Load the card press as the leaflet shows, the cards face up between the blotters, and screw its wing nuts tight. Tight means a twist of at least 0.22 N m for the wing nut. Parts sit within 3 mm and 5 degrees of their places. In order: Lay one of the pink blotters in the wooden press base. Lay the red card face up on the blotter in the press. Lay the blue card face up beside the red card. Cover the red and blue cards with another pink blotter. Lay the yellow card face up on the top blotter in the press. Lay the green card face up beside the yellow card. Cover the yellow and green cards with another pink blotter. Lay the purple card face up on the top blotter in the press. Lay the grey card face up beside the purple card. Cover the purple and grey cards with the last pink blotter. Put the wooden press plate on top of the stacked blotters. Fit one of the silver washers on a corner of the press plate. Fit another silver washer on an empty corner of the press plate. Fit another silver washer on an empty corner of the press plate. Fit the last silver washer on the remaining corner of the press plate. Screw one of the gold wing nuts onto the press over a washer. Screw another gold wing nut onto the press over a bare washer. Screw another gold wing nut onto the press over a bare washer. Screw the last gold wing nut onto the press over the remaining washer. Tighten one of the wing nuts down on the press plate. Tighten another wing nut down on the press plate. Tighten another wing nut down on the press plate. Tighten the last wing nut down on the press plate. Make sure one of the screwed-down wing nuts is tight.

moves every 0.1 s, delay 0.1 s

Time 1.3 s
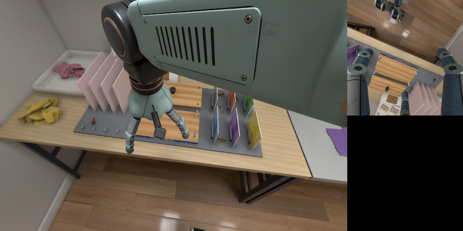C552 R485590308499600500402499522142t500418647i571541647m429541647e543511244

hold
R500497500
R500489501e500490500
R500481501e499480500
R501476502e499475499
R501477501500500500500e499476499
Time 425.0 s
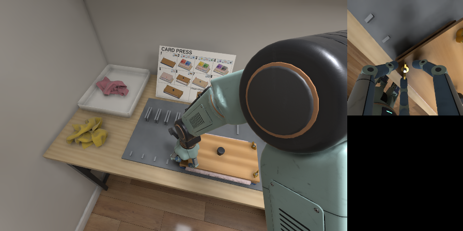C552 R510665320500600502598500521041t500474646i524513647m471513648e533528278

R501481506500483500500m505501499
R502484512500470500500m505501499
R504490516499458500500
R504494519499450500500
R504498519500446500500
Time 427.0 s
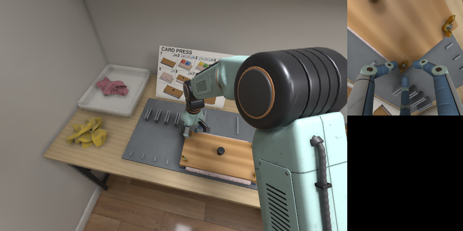C552 R517660351500600497400500493038t500473646i524513647m476514647e537540291

hold
R499506502501503500500
R499511503500505500500
R499514502
R500513501500501500500
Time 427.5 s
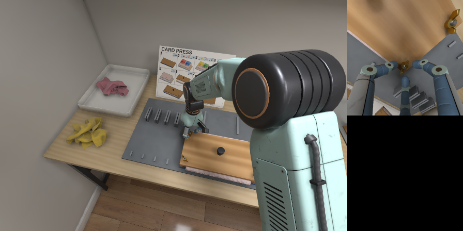C552 R516664352500600497400500498038t500473646i524513647m476514647e536542293

R500508500
hold
hold
Rt500504500i495498500m504497500
hold
Rt500504500i495498500m504497500
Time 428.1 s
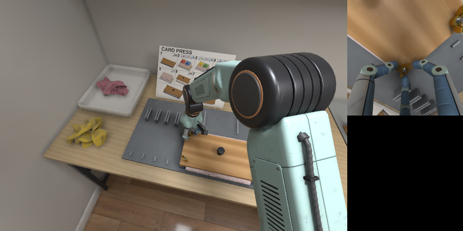C552 R516666352500600497400500498034t500475646i522513647m478513647e536543294

Rt500503499i496498498m504498498
R500501500t500508497i490494495m510494495
R500503500t500502499i496497498m504498498
R500503500t500506498i492495497m508495497
R500503500t500505498i493496497m507496497
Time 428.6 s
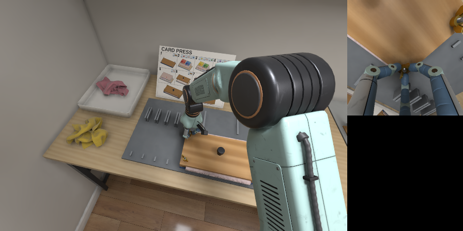C552 R516666352500600497400500498017t500482645i513508644m486508644e536544294

R500503500t500502499i497498499m502499499
Rt500501500i499499500m499500501
R500502500t500500501m498501502
Ri500499501m498500502
hold
Ri499499500m500499500
Rt500506498i491495495m507495496
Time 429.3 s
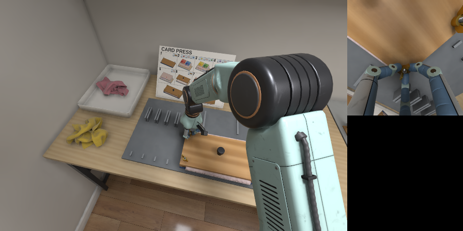C552 R516667352500600497400500498013t500484645i512507645m489507644e536544294

R500503500t500511495i484491490m514492491
Rt500512494i484491489m514492491
R500502500t500512494i483490489m513492492
Rt500512495i484490490
Rm512492493
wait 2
R500502500500504500500
R500502500500521500500
R499503500500539500500
R499503500500547499500
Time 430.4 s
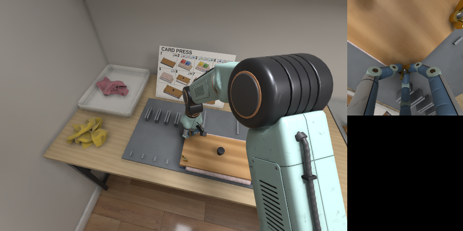C552 R517667352500600498402500519011t500485644i512507644m490507643e536544294

R499503499500550499500
R499503499500550499500
R499502499500550499500
R499503500500550499500
R500503500500550499500i484492490m511489492
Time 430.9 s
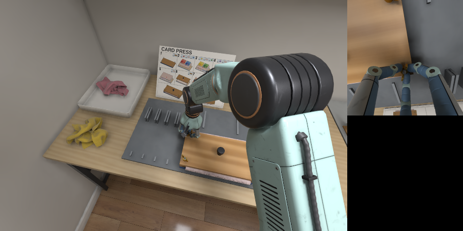C552 R516667352500600498456502590010t500485644i511505644m491509644e536544294

R499503499500551499500
R499503499500551499500m510488492
R499503499500550499500
R499503499500550499500m511486492
R499503499500550499500
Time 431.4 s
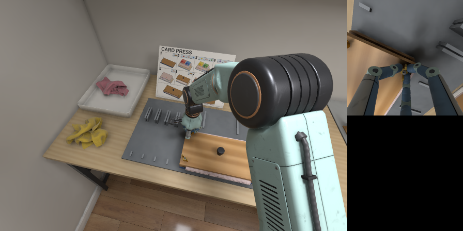C552 R517667352500600498537502593010t500486644i510506644m491509644e536544294

R499503499500548498500
R498503499500537499500
R498503499500525499500
R498503499500520499500t500510495m510485491
R498503499500518499500
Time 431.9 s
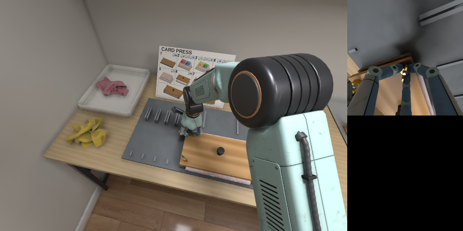C552 R517667352500600497591501540010t500486644i510507644m490510644e535544294

R498503499500517499500
R498503499500518499500
R498503500500518499500
R498503500500517500500m510484492
R498503499500511500500
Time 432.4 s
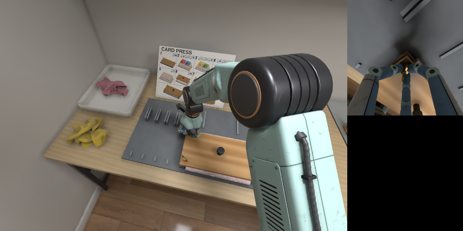C552 R517667352500600497600500509010t500486644i510507644m490510644e536544295

Ri484492490m509482491
hold
hold
R498503500500504499500
R498502500500510499500m508481491
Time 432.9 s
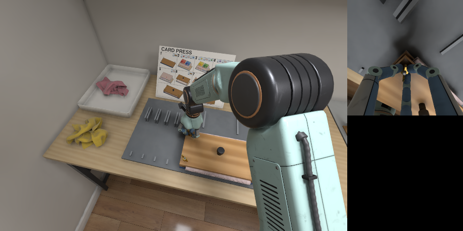C552 R517667352500600498600500501010t500486644i509507644m491510644e536544294

R498503500500513499500
R498503500500515499500
R498503500500512500500i485493490m506479491
hold
R498503500500503499500t501510495m504477491
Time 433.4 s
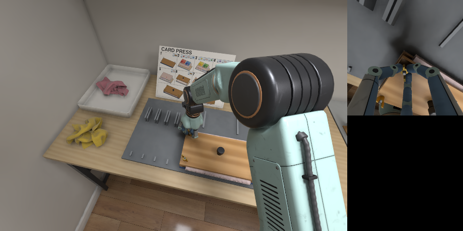C552 R517667352499600498599500483010t500485644i510506643m493511643e536544294

Rt501510495i485495491
hold
hold
R498503500499497500500
R498503500499491500500
R498503500500486500500
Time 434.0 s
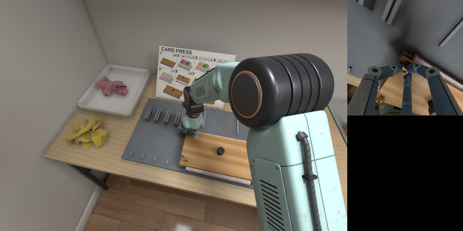C552 R517667352499600497599500487010t500485644i509506643m493511644e536544295

R498503499500484500500
R498503499500488499500
R498503499500494499500
hold
Rt501511495i489493492
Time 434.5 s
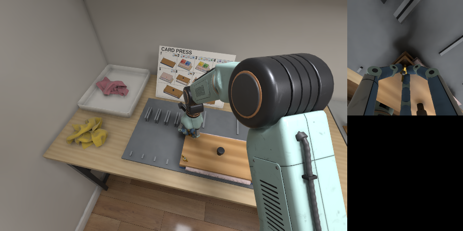C552 R517667352500600498600500507009t500485644i507507643m490509644e536544294

hold
Rt500505498i494496497m506491496
Rt500499500i499500500m501500500
Rt500498500i502501500m498501500
R499502499t500496500i503502499m496501500
Rt500495500i503501499m495500500
Rt500496501i502501500
Rt500496501m496500501
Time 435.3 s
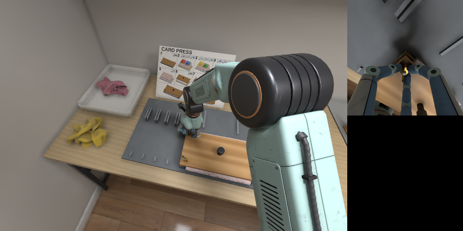C552 R517667352500600498600500507015t500483643i510509643m489511644e536544294

Rm496499501
Rt500496502m496499501
Rt500496502m495499501
Rt500496502
Rt500496502
hold
R499498500t500489503i508503502m490500502
R499495499t500487504i510503503m488501503
R501489497500498500500i510503503m487500503
